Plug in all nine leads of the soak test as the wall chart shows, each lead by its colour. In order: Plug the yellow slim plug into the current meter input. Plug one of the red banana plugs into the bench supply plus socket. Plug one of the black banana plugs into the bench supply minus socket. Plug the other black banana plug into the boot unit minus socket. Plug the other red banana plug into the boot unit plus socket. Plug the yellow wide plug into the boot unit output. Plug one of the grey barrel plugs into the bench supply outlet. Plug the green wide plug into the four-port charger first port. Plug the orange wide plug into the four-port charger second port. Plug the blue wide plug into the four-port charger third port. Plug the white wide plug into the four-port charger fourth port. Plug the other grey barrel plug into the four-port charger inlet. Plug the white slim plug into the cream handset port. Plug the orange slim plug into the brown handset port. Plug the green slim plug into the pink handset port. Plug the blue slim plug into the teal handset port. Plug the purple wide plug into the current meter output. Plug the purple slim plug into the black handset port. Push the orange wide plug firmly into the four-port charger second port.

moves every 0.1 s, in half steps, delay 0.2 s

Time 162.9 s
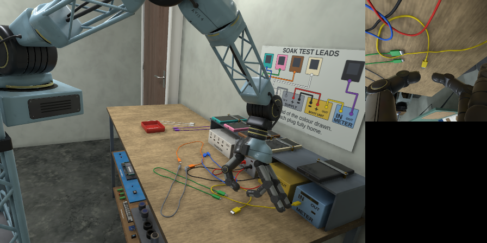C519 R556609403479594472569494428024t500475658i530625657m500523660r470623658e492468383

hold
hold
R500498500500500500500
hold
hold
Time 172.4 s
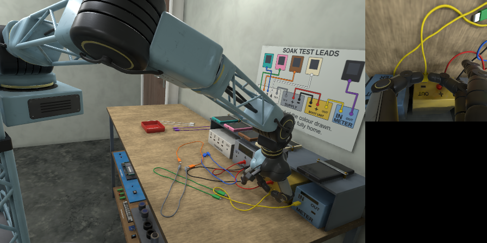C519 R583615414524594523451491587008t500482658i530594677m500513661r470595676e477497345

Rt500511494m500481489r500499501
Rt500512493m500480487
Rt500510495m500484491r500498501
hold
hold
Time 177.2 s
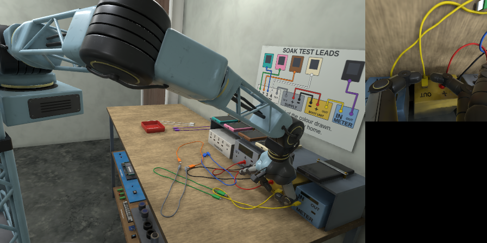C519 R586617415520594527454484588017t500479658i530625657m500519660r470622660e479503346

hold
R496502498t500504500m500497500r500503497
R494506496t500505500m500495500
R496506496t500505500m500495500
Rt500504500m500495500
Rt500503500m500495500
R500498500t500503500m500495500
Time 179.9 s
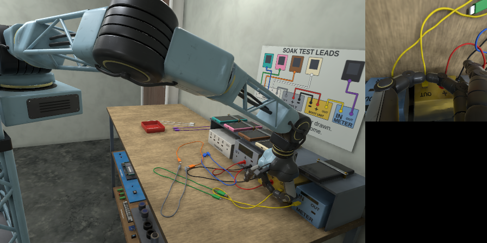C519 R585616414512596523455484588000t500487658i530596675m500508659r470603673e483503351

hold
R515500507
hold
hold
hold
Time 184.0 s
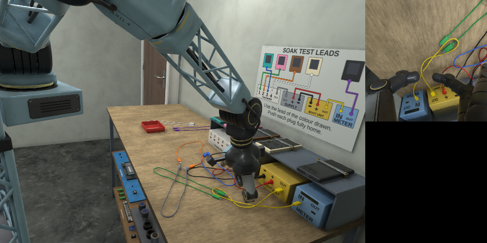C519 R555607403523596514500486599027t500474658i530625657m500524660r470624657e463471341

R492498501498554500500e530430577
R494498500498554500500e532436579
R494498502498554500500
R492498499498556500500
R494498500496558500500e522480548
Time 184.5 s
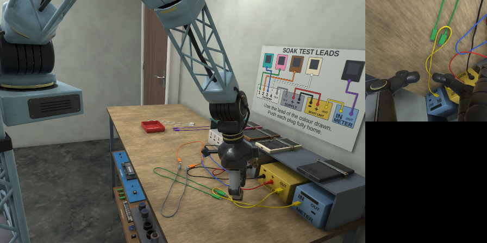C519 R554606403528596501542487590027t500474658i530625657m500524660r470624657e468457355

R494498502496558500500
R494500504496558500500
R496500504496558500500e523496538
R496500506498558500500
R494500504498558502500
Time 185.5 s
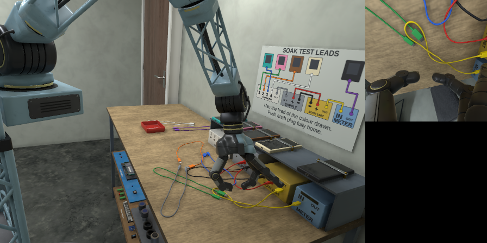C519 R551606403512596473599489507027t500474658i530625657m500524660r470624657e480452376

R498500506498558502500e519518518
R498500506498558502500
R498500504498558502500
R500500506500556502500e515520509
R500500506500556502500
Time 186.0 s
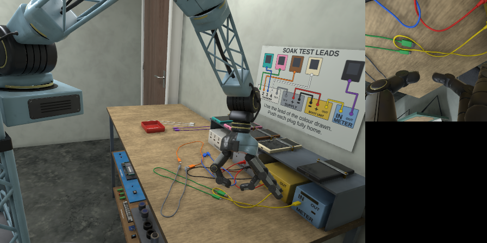C519 R550606405496595470589490455027t500474658i530625657m500524660r470625657e485457381

R500500504500558502500e512520501
R500500506500558502500
R500500506500558502500
R500500506500558502500e508520495
R500500506502558502500
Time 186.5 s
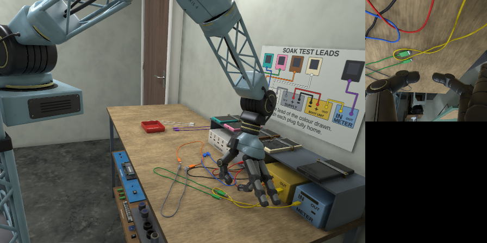C519 R549606407478595478549491413027t500474658i530625657m500524660r470624657e489462384

R500502504502556502500
R502500504502556502500e501512490
R504500506502558502500
R504502506502558502500e497512482
R503502506502558500500
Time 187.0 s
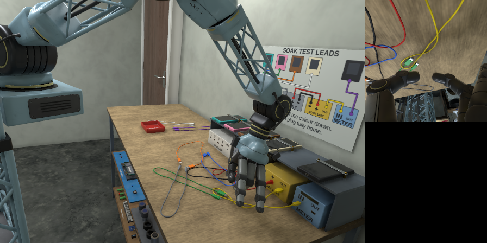C519 R549606408468595493498492400027t500474658i530625657m500524660r470625657e489465381

R504502506502558500500
R504502504502558500500e492504479
R504506502504558500500
R502510502504558500500
R502508502502554500500
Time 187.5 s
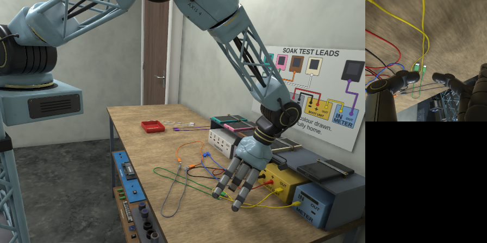C519 R550607410468594510452493413027t500474658i530625657m500524660r470625657e489466378

R502508502502548500500e488498479
R500514500502538498500e490502479
R498526500502524498500e497512486
R500538502502512500500e507524493
R502554502e514538495
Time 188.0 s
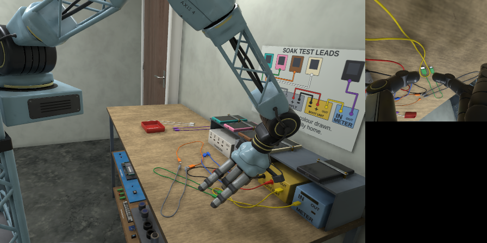C519 R550611411476594524419494442027t500474658i530625657m500524660r470625657e486467372

R500558500500502500500e516540497
R498548502
R498530502
R502514500
hold
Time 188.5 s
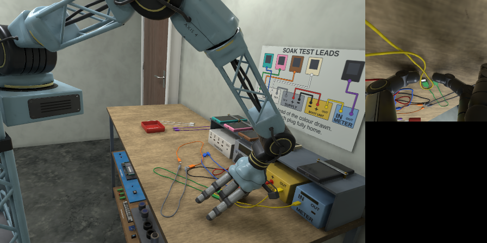C519 R550623411476594525417494444027t500474658i530625657m500524660r470624657e489475372

R500504498
hold
hold
Rt500499502
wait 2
Rt500502501m500496500
R498502500t500504501m500495500
Rm500495500
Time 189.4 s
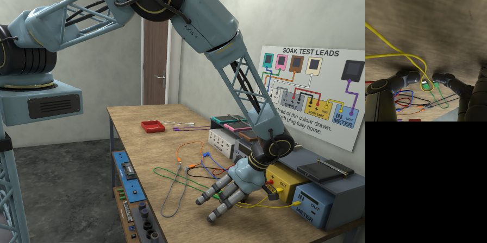C519 R551624411477594525417495444024t500475657i530625657m500523660r470624657e490475372

Rt500504500m500495500
Rm500495500
Rt500503500m500495500
Rt500503501m500495500
Rt500503501m500495500
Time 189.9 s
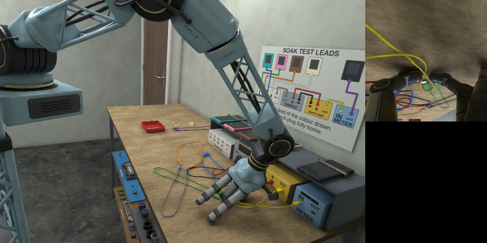C519 R551624411477594525417495444013t500480657i530625657m500516660r470625657e490475372

Rt500504500m500495500
Rt500504500m500495500
Rt500504500m500496500
Rt500504500m500495500
Rt500504500m500495499
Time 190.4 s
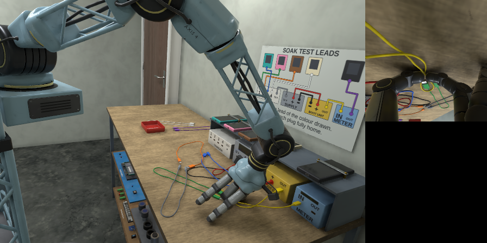C519 R551624411477594525417495444000t500485658i530625657m500508660r470625657e490475372

Rt500504500m500495499
Rt500500499m500498499
R498502500t500504498i500497502m500492496r500498501
R498496500t500507496i500494506m500487492r500495505
R498488500t500509495i500493506m500484490r500493506
R498474500t500508496i500492506m500487492r500492506
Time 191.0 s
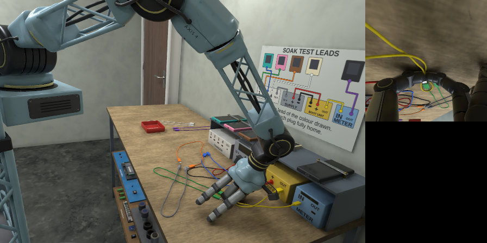C519 R551624411476594525417494444000t500486658i530623659m500506661r470623659e490475372

R500464500t500505497i500492506m500491494r500492506
R500454500i500492506m500492495r500492506e484470495
R500454500i500492505r500492505
R500468500t500505498i500492505r500492505
Ri500492505r500492505
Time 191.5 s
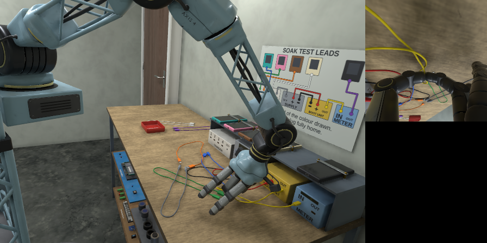C519 R551615411477594525417494444000t500487658i530611668m500506661r470611668e487470372

Ri500492505r500492504
hold
Rr500496502
R500498500i500499500r500495502
R502488494500498500500
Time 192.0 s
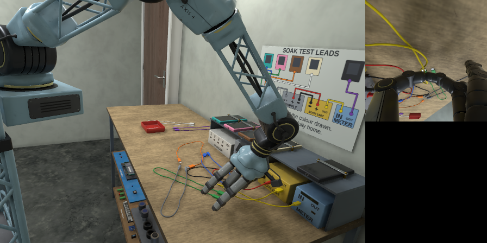C519 R551613411476594525417494444000t500487658i530599675m500506661r470599674e486468372

R507476489500494500500i500499500
R514468477500488500500i500497501
R517468465500482500500
R520478451500474500500i500497501e499514488
R523490442500468500500t500505497m500490494e503528484
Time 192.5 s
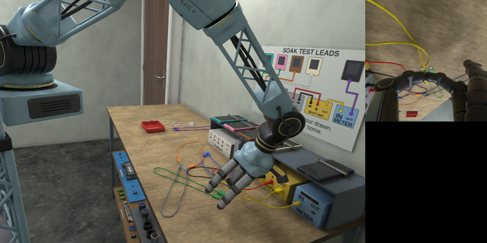C519 R553608408475594524421494439000t500487658i530597675m500506661r470595676e486466372

R523502438500464500500t500506496m500489493
R521510441500464500500t500507496m500487492
R516524447500464500500t500508495m500486491
R514538453500466502500t500509495m500485490
R511552465498468502500m500484490e518552501
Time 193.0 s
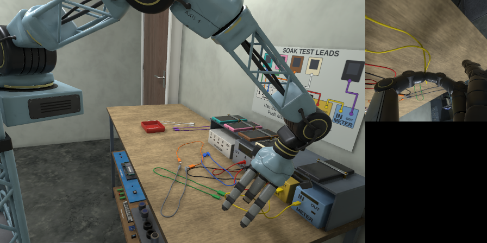C519 R559608391469594515445495416000t500487658i530595676m500506661r470595676e487475369

R506558476498474500500e516550499
R501552486498482498500
R501540490498488498500t500510494
R500522496
R500514498t500509495m500485491
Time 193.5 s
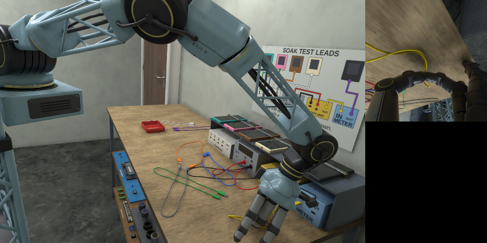C519 R560620385466594507464494407000t500487658i530597675m500505661r470595676e492486370

Rt500510494m500484489
hold
hold
hold
hold
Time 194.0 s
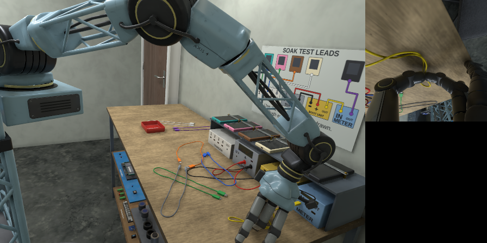C519 R560621384466594505464492407000t500487658i530599674m500505661r470595676e492486371

R498508500t500508495i500499501m500487491r500503499
Rt500500497i500506497m500499495r500514493
Rt500490500i500512493m500513498r500517491
Rt500487501i500516490m500517499r500520487
Rt500488501i500514491m500516501r500516489
Rt500494500i500515488r500513490
Ri500510492m500503500
R500498500i500505495
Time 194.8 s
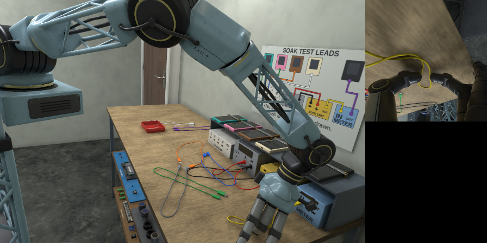C519 R560622384466594506465493407021t500477658i530616664m500521660r470618663e492487370

R498482502i500501499
R496462504
R483444515500496500500e484452497
R468438527500492500500e478436498
R450448546500484502500e477432506
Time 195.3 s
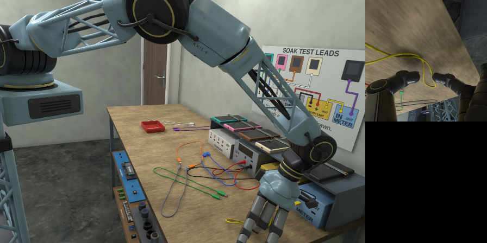C519 R560617385466594507465494407026t500474658i530625657m500524660r470624658e490481369

R435462559500476502500e481432516
R426478568498468502500e486438525
R424486568498462502500e490444529
R424494570498456502500e495452536
R424498570498452502500e497456540
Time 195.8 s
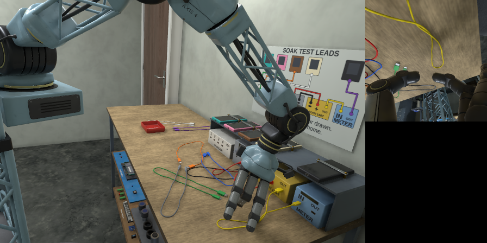C519 R544607398466594499485493401026t500474658i530625657m500524660r470624658e485464374

R424498570498448502500e498458544
R422498568498446502500e498460548
R422498568498446500500e500462554
R424500568496444500500e499462556
R424498570496444500500e501466560
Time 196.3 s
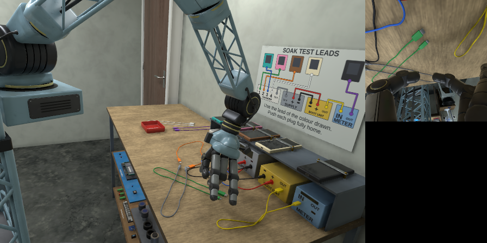C519 R524606416470594481531491405026t500474658i530625657m500524660r470624658e484452386

R422500570498446500500e501468562
R424498570498448500500e501470566
R422500570498450500500e502474568
R424502570498454498500e502480570
R422504570500458498500e504486571
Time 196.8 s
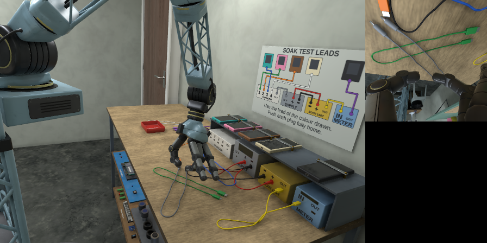C519 R506606432483593468569488429026t500474658i530625657m500524660r470624658e484445399

R422506568500462500500e508494571
R426512566500468500500e512504571
R437528557500478500500e523524566
R450544542500486500500e530540557
R472558522e535554539
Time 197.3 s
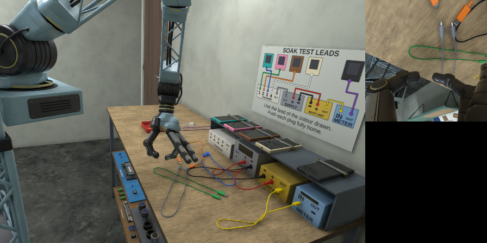C519 R486608449498593463590486459026t500474658i530625657m500524660r470624658e486442419

R489560507e534556523
R500550500500500500500e527546512
R502536500
R500520500
hold
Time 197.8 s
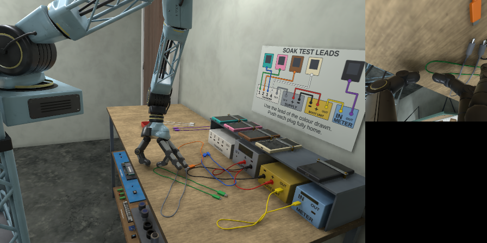C519 R480622455500593463593486465026t500474658i530625657m500524660r470624658e495456429

hold
Rt500499502
hold
Rt500498502
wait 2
R502504500t500502501m500497500
Rt500504501m500495500
R502506500
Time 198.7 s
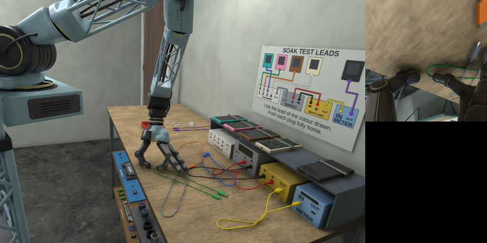C519 R480623455500593463593486465025t500475657i530625657m500524660r470624658e495457429

Rm500495500
R502504498t500502501m500495500
Rm500495500
Rt500502501m500495500
Rt500502501m500495500
